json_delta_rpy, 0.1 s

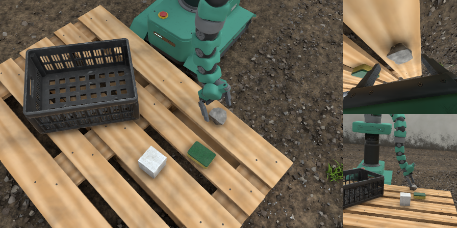R 440 417 204, 11 48 -87, -97 23 0, 110. Camera 1031 588 1217, -40 -26 -88, -61 79 4

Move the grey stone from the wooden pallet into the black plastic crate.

{"arm": {"position": {"x": 0.9, "y": 2.3, "z": -9.8}}}
